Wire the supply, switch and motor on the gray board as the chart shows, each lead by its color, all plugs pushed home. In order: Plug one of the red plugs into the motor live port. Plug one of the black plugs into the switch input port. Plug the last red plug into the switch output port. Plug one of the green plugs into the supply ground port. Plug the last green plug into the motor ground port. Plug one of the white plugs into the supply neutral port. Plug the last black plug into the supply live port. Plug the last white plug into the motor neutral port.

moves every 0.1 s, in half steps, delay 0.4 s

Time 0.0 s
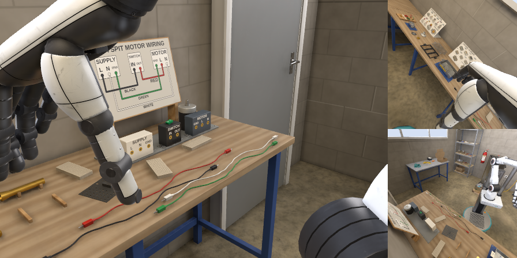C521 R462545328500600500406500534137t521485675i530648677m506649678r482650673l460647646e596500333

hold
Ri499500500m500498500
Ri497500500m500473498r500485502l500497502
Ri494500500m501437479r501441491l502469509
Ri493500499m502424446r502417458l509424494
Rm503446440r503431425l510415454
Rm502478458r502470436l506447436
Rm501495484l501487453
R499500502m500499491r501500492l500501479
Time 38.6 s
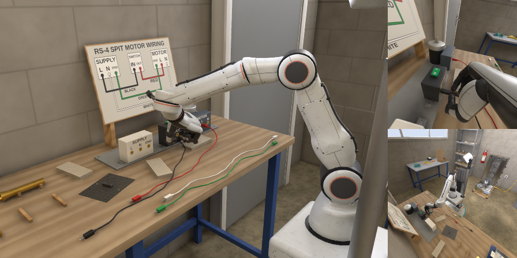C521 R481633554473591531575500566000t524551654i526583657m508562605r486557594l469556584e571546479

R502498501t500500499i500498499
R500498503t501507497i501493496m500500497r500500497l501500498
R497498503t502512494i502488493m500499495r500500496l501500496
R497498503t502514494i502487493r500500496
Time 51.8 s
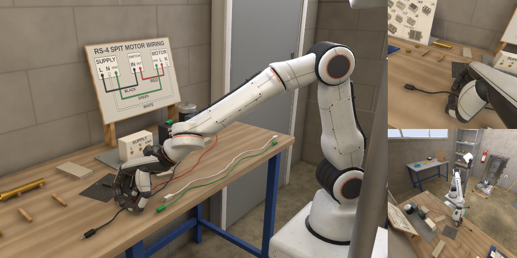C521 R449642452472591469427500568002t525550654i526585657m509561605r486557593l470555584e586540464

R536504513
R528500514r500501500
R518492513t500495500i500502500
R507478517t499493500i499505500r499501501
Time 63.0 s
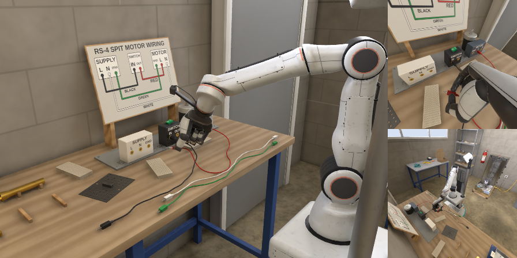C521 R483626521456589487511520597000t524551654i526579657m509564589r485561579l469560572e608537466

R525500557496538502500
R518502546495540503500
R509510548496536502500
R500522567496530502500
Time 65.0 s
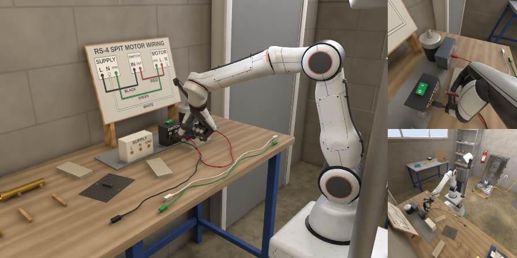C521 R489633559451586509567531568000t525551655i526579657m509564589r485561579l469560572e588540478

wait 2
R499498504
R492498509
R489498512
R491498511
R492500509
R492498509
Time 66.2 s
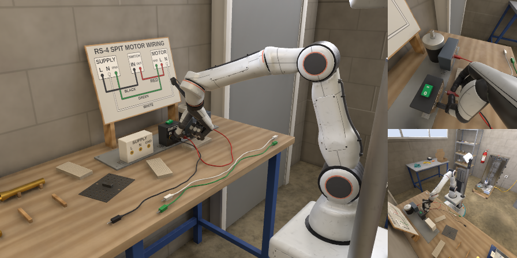C521 R486633562451587509567531568000t525551655i526579657m509564589r485561579l469560572e585541480

R500498500t501506497i501494497
Rt501508497i501493497
Rt502510495i502491495
R495498503t502512495i502488494
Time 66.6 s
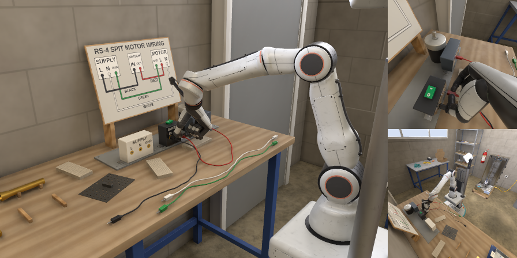C521 R485633563451587509567531568000t524551654i526579657m509564589r485561579l469560572e584542481

R492498506t502512494
R491496508502500501500
R492496506
R492496506
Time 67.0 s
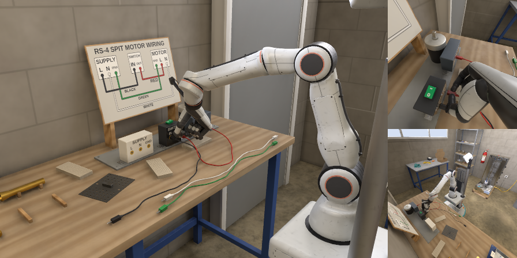C521 R485633563451586509567531568000t524551654i526579657m509564589r485561579l469560572e584542481

R492500506
R491500508
R489500506
R486498507
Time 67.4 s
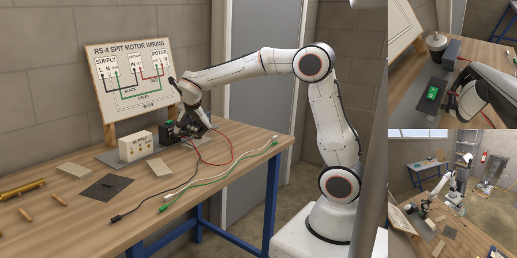C521 R484633564450586510567531567000t524552654i526579657m509564589r485561579l469560572e582542482

R486496507
hold
R493496505
R492498506
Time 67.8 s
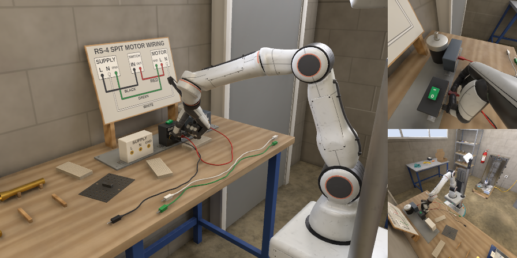C521 R483633565450586510567531567000t522552653i526580657m509564589r485561579l469560572e582542482

Rt503508497i502490495
R496498505t502503499i501496498
R499498502t500499500i500501500
R501498498
R507500495498500499500t501498500i500502500
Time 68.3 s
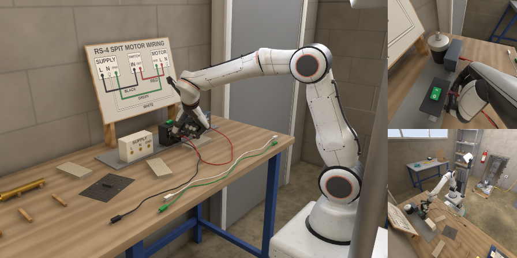C521 R482633565450586510567531567000t522552653i526580657m509564589r485561579l469560572e581543483

R519500485t501498500i500502500
R530500475t500495501i499506500m500499502r500499502l500499502
R524498481t501495501m500499508l500500504
Rt501497501i499503499m500499508r500497508l501498505
Rt501500500m500500509r500498506l502497508
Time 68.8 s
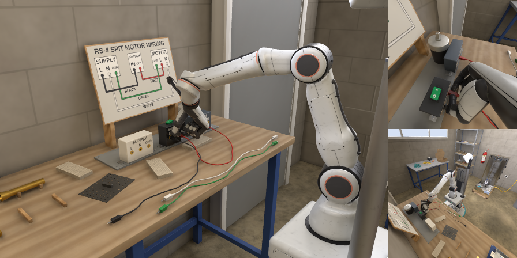C521 R483633565450586510567531567002t522550653i526582657m509564589r485561579l469560572e581543482

Rt501501500m500499507
Rm500498506r500500503l500499503
Rm500499504r500500503l500500503
R504494498t500498500i500502500m500500503r500500503
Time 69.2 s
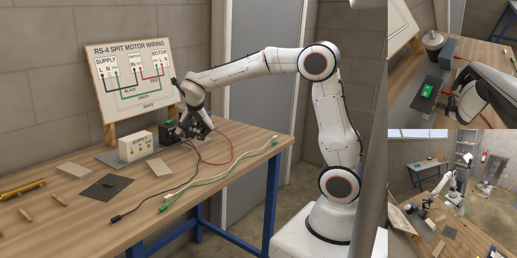C521 R487633562450586509567531567009t523545654i525587657m509563596r485559583l468559576e585541480

R517476493r500500503
R530456481i500501500r500500503l501499501
R538452454
R537460428500498500500r500500502
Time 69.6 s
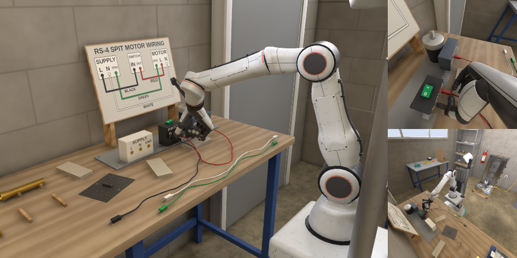C521 R487633562451586509567531567007t524546654i525587656m509561604r486558589l469556582e585541480

R523476432503484497500
R507490450504470495500
R497498455504464495500
R495496445504464495500
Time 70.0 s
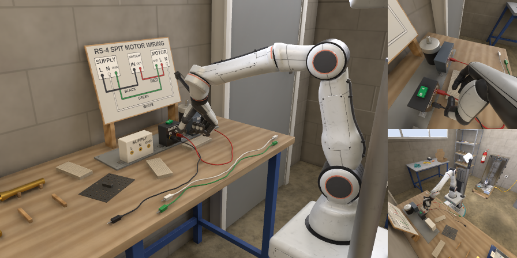C521 R492626557450586509567531567010t524544654i525589657m509561605r486557593l469555585e592539475

R492496437505464497500
R492496434505462497500
R493496435505462497500
R492496437504464498500
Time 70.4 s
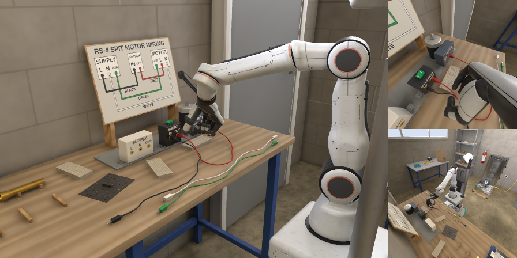C521 R494623544451587503554528579010t524544654i525589657m509561605r486557594l470555585e602537469

R490496435504464498500
R490496435506464500500
R492496434506462500500
R493498435504462501500
